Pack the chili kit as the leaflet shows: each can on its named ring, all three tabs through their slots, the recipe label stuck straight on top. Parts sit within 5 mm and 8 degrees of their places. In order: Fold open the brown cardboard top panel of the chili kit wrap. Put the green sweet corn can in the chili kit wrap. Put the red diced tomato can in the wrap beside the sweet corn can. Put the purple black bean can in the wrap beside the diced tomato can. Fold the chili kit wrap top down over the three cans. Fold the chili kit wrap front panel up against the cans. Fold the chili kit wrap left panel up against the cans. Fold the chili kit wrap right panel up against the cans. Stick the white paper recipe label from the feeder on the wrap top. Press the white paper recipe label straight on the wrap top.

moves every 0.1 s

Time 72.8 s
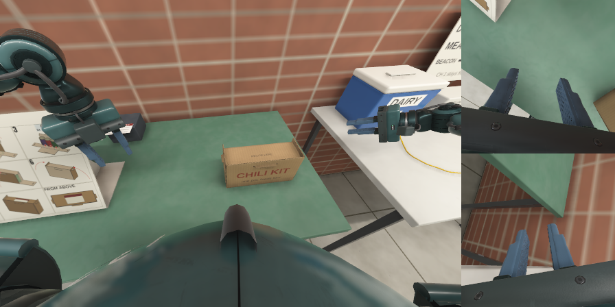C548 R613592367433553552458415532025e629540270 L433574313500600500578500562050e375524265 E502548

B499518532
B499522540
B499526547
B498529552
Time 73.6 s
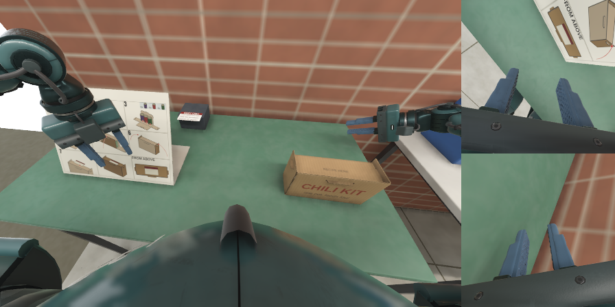C548 R612592367433553552458415532025e629540270 L433574313500600500578500562050e375524265 E502548

L500500500 B497538569
B497538569
B497537567
B497536566
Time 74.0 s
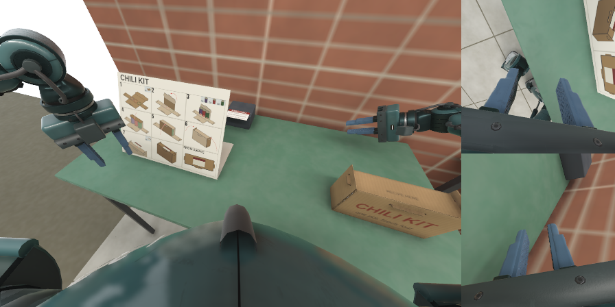C548 R612592367433553552458415532025e629540270 L433574313500600500578500562050e375524265 E502548

B497535563
B497532558
R501500499 B498530554
B498526548
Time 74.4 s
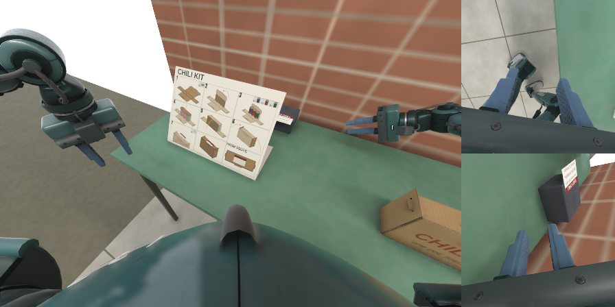C548 R612591367433553552458415532025e629540270 L433574313500600500578500562050e375524265 E502548

B499522540
B499519534
B499515526
B500510518
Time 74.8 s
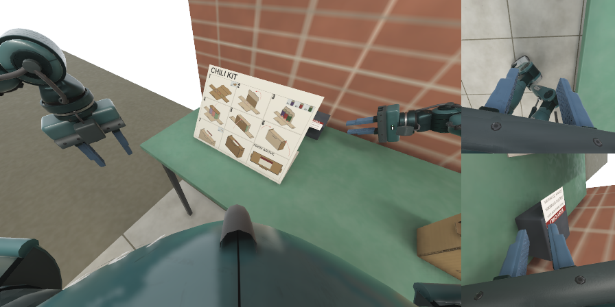C548 R613591366433553552458415532025e630540269 L433574313500600500578500562050e375524265 E502548

B500505509
hold
hold
hold
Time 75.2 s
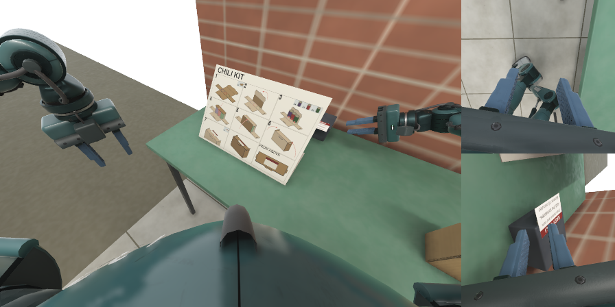C548 R613591366433553552458415532025e629540269 L433574313500600500578500562050e375524265 E502548

hold
hold
R494500505500499500500
R488500509
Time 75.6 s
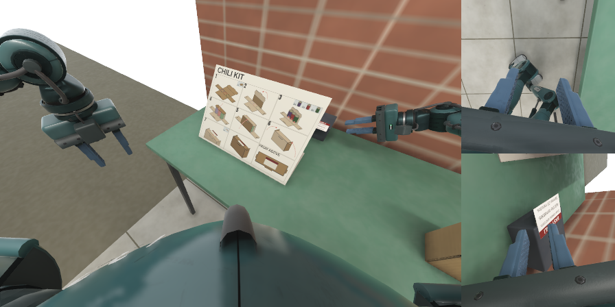C548 R611591368433553552458415532025e629540270 L433574313500600500578500562050e375524265 E502548

R490500507499499500500
hold
R500500500
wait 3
R501500500
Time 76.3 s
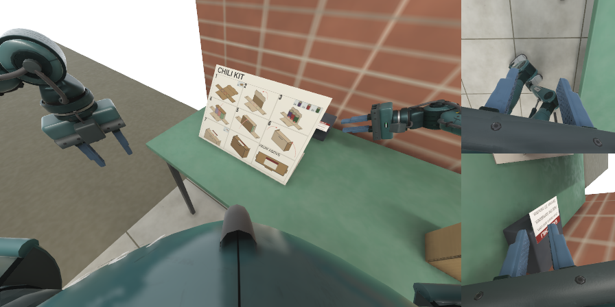C548 R609591369432553551458415532025e628540272 L433574313500600500578500562050e375524265 E502548

hold
R501500500
hold
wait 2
R496505501504500505500
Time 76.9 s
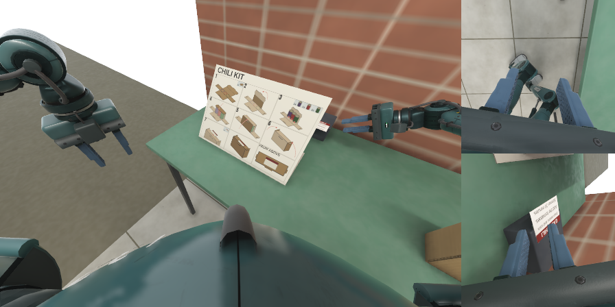C548 R610591369432553551458415532025e628540272 L433574313500600500578500562050e375524265 E502548

R492509503508500511500
R491512504510500514500
R491511504511500514500
R491511503511500515500
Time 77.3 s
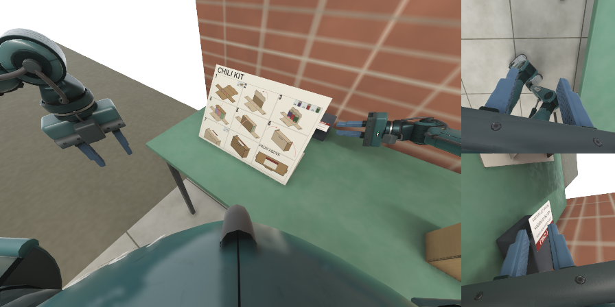C548 R606596370425533557474406520025e626550273 L433574313500600500578500562050e375524265 E502548

R491511504511500515500
R490511506510501513500
R488509507508501511500
R485505510505500507500
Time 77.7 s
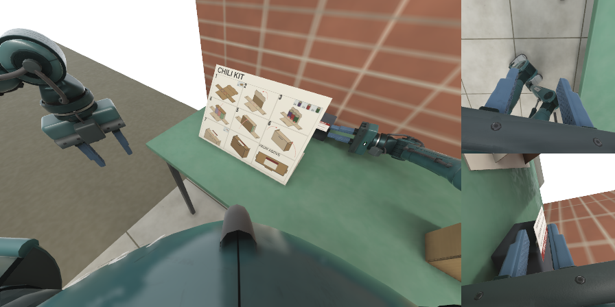C548 R602600373421510560492400506025e620561278 L433574313500600500578500562050e375524265 E502548

R482502513503500504500
R481500514
R484500512
R491499508
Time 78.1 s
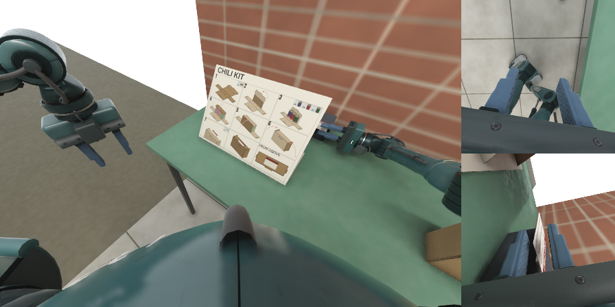C548 R595601378421505561496400503025e615564282 L433574313500600500578500562050e375524265 E502548

hold
R500500500
R500500499500500500475
hold
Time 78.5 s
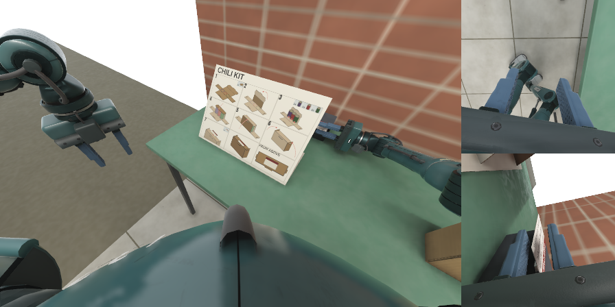C548 R594601379421505561496400503023e615564283 L433574313500600500578500562050e375524265 E502548

hold
hold
hold
hold
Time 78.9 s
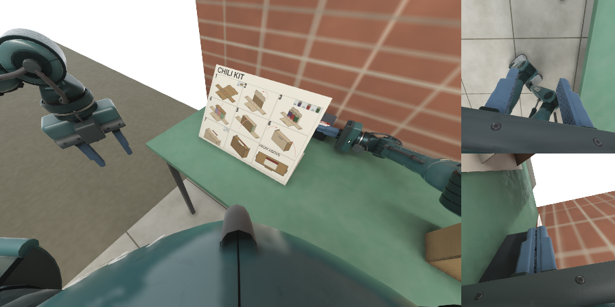C548 R594601379421505561496400503000e615564283 L433574313500600500578500562050e375524265 E502548

hold
R500497500
R500492500
R500487500
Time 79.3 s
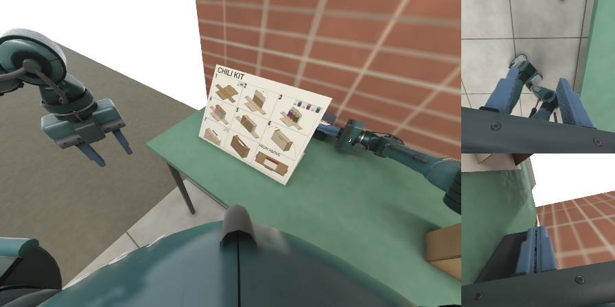C548 R594599379421505561496400503000e616563282 L433574313500600500578500562050e375524265 E502548

R500485500
R501482500
R500482500
R500489500
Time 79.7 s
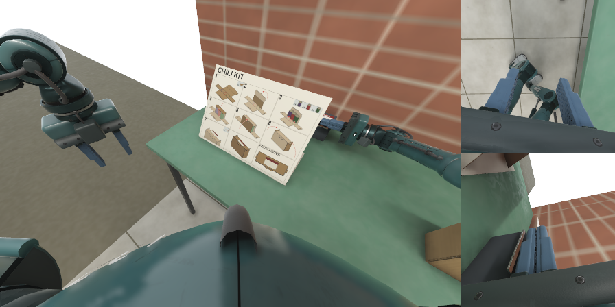C548 R594592379421505561496400503000e620559279 L433574313500600500578500562050e375524265 E502548

R500496500
hold
hold
R495485496500497499500e506486497 L516499507501503499460
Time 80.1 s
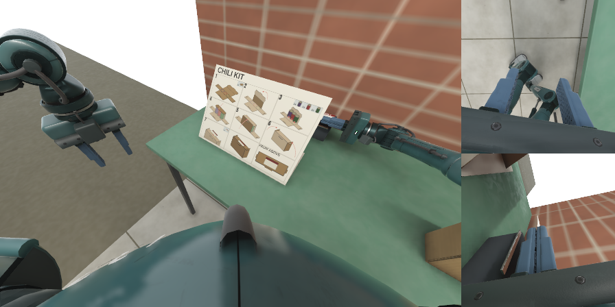C548 R594591379421505561496400503000e620558279 L433574313500600500578500562050e375524265 E502548

R490469493500494497500 L532498514503507497460
R487458491499493496500 L543498519503510496460
R485455489498492496500 L548497521504510495461
R485452488499491495500 L550497522504510495500
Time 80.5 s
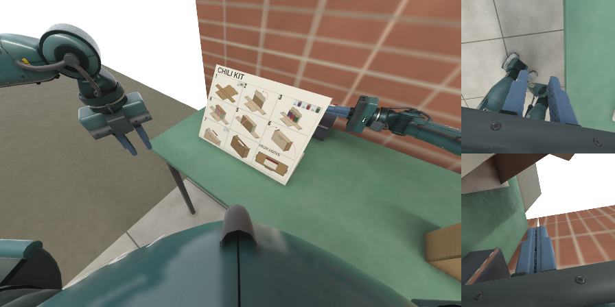C548 R589575375415510553491401504000e625547276 L450573320505600504585494552022e383519278 E502548

R485451488499490495500 L551497522504511495500e531487534
R485452489499491496500 L550498521504511495500
R484451489499491496500 L550497522505511495500
R484453488499491495500 L549497522505511495500
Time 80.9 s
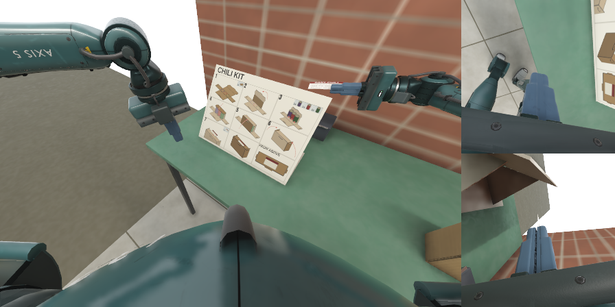C548 R582554370410516540483401503000e627537274 L472572329513599508592485537000e397515292 E502548

R481454486499490495500 L550497522505511495500
R475461482498490495500e498477501 L550497522505511495500e538497524
R468468477498490495500 L549497522504510495500
R462480473499490495500 L541497518504508496500
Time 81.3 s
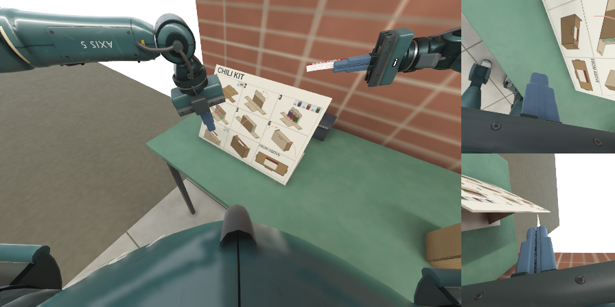C548 R571537362407524526476403503000e626528273 L493571339521597511595477521000e412514303 E502548

R458491471499490496500 L531498514503507497500
R457498470499490496500 L516499508
R456501469499490496500 L505499503501501499500
R457505470499491496500 L500499500
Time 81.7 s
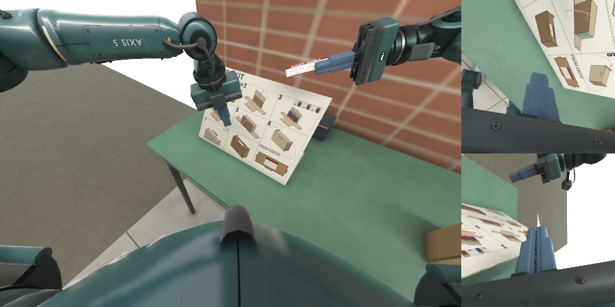C548 R552535349406531512469405500000e627526272 L502570342524596512596474514000e419515306 E502548

R457510470499490496500e496493504
R460518471499490496500
R463524473499490496500
R466531475498491496500
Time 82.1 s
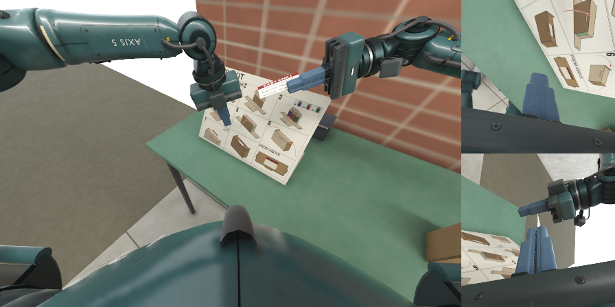C548 R534542337407537498463407496000e625524275 L502570342524596512596474514000e419515306 E502548

R468534477499491496500
R475530481499493496500
R482522486499495497500
R491512492500497499500
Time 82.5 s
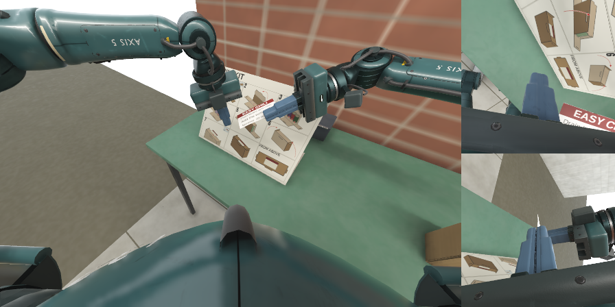C548 R523554329410542488458409494000e621526280 L502570342524596512596474514000e419515306 E502548

hold
R500500500500500500500
hold
hold
B499497495
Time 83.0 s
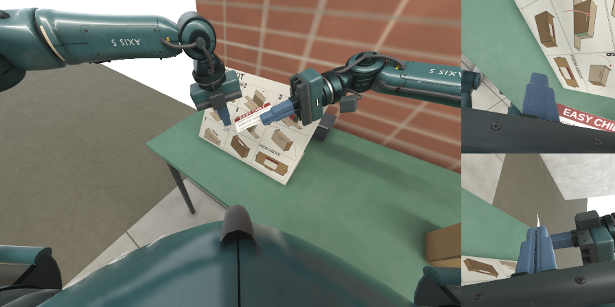C548 R522555328410542487458409494000e621526281 L502570342524596512595474514000e419515306 E502548

B499493487
B498488478
B496484470
B495480462
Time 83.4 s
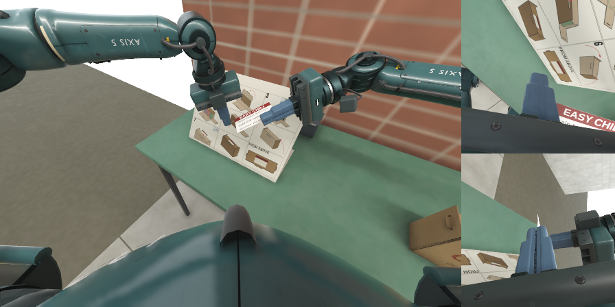C548 R522555328410542487458409494000e621526280 L502570342524596512595474514000e419515306 E502548

B494476454
B493472448
B493469442
B492467438
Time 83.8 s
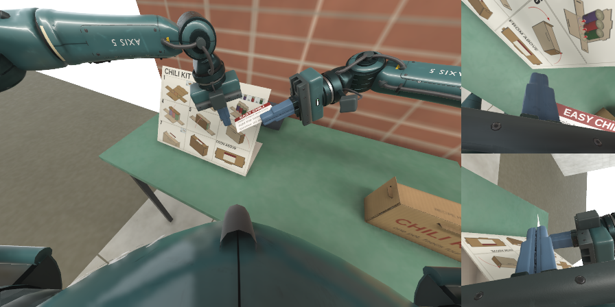C548 R522555328410542487458409494000e621526281 L502570342524596512595474514000e419515306 E502548

B491465434
B490464431
B490463429
B490463428
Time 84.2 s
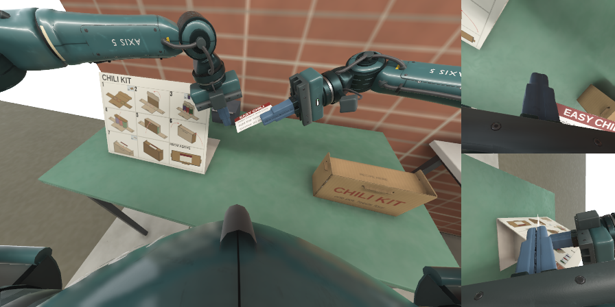C548 R522555328410542487458409494000e621526281 L502570342524596512596474514000e419515306 E502548

B490464430
B491464431
B491466436
B492468440
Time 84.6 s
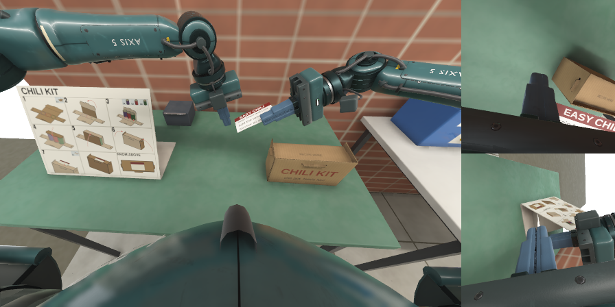C548 R522555328410542487459409494000e621526281 L501570342524596512596474514000e418515306 E502548

B493472446
B494475451
B495478458
B496482467
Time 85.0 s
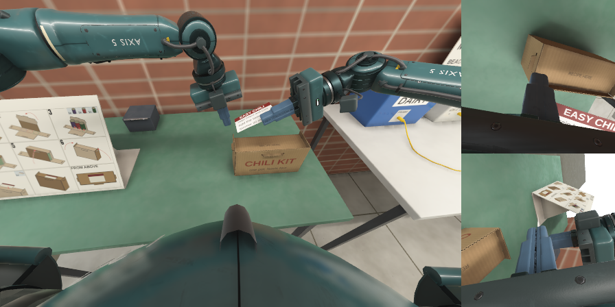C548 R522555328410542487459409494000e621526281 L501570342524596512596474514000e418515306 E502548

B497487475
B498492484
B499496492
hold
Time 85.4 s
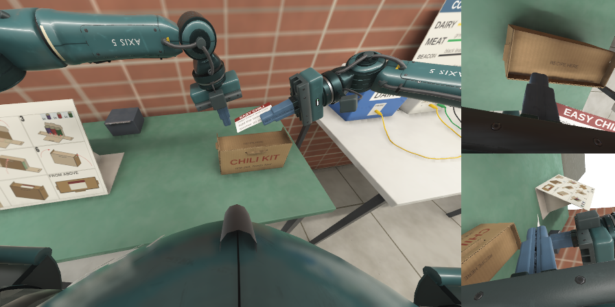C548 R522555328410542487459409494000e621526281 L501570342524596513596474514000e418515306 E502548

hold
hold
hold
R501511494
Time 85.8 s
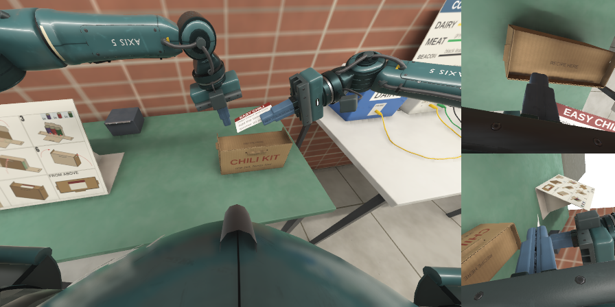C548 R522555328410542487458409494000e621526281 L502570342524596512596474514000e418515306 E502548

R502524490
R503533499
R503535514
R503531529
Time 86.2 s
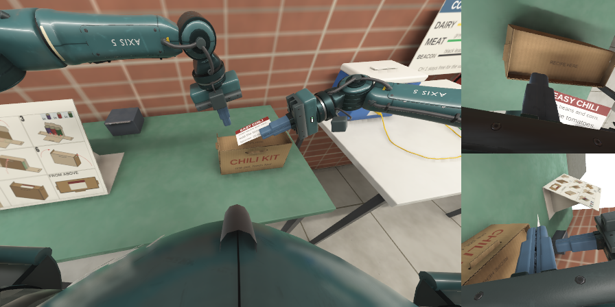C548 R523568329410542487458409494000e621532282 L502570342524596513595474514000e418515306 E502548

R503524537
R502516533
R501511524
R501506513
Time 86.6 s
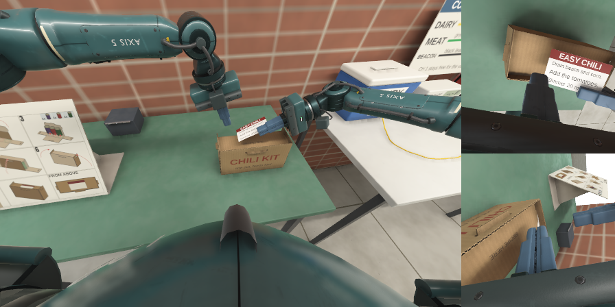C548 R524575342410542487458409494000e615537289 L501570342524596513596474514000e419515306 E502548

hold
R500500500500501500500
hold
hold
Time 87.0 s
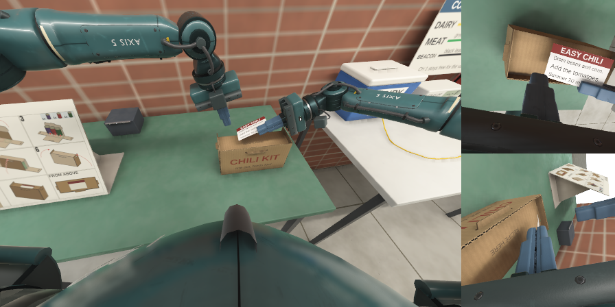C548 R524576343410542488458409494000e614537290 L502570342524596512595474514000e419515306 E502548

hold
hold
R499500501
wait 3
R500510498499498499500e498500501 L505507501
